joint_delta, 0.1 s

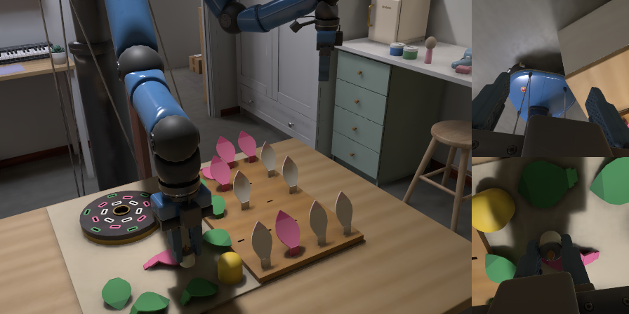R joints 59 29 62 0 -91 -10, 349 -670 56, 0 0 -100, -76 -65 0, 27. L joints -22 32 82 0 -113 21, 572 22 190, 0 0 -100, 0 -100 0, 94. Torso joints 747. Base. Camera 581 -1303 581, -18 87 -45, 98 19 -3

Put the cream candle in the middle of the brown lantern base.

R519428631500439481494 L500499502500499500500
